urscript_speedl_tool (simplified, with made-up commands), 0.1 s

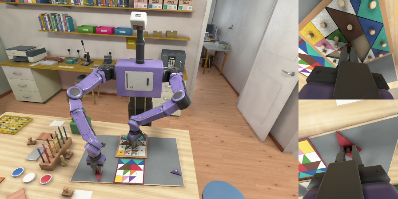R -277 875 611, 0 100 0, -100 0 7, 23. L -70 867 817, -1 100 0, 69 0 73, 10. Base. Camera 907, 2 51 86, 100 -4 0

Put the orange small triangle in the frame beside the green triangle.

right: speedl(in_tool([0.000, 0.000, 0.000, 0.00, 0.00, 0.00]), a=5)
right: rq_move(192)
left: speedl(in_tool([0.003, 0.000, 0.008, 0.00, 0.00, 0.00]), a=5)
left: rq_move(236)
set_base([0.000, 0.000, 0.00])
